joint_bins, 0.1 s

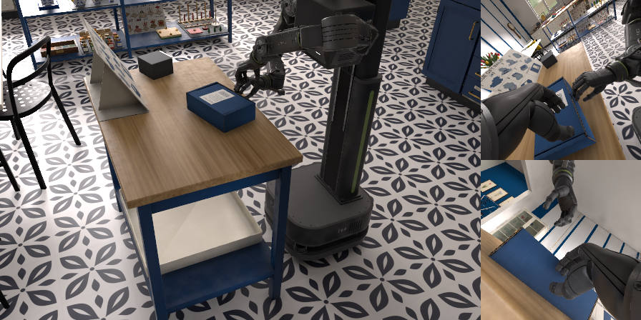R joints -2 40 -61 128 -79 -51 93, 389 -54 825, 82 24 -53, 51 15 85, 21, tips 13 23 104, 18 57 106, 3 56 105, -10 57 102, -23 58 92. L joints 120 42 -125 128 92 -28 20, 394 40 931, -9 -5 -99, -43 90 -1, 34, tips 13 -16 105, 18 -63 106, 3 -63 106, -10 -63 102, -23 -65 92. Torso joints 652. Base. Camera 1010 1379 1651, -32 -74 -59, -92 39 0

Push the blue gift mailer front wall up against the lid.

128 143 135 143 146 128 122 117 128 123 128 128 132 128 128 133 128 128 133 128 128 132 128 128 140 128 130 133 124 114 198 128 133 128 128 123 128 128 124 128 128 124 128 128 125 127 128 128 128 128
